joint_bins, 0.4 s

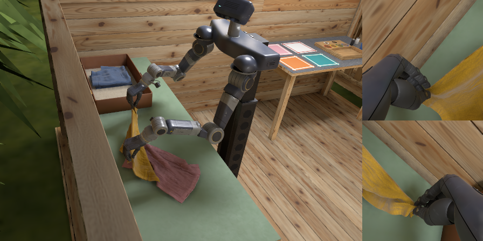R joints 57 36 -78 108 19 -70 26, 518 -165 172, 13 3 -99, 98 14 13, 0, tips 21 42 125, 23 55 127, 5 40 122, -13 47 122, -27 49 109. L joints 19 36 -20 71 26 -66 -22, 635 204 131, 8 -2 -100, -93 36 -9, 0, tips 14 -37 124, 21 -52 125, 3 -51 127, -12 -47 122, -28 -49 109. Torso joints 663. Base. Camera 936 1315 1165, -36 -73 -58, -92 39 9

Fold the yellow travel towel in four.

142 138 137 146 156 120 108 0 128 128 128 128 128 128 128 128 128 128 128 128 128 128 128 129 115 129 178 110 104 157 0 128 128 128 128 128 128 128 128 128 128 128 128 128 128 128 128 128 128 128
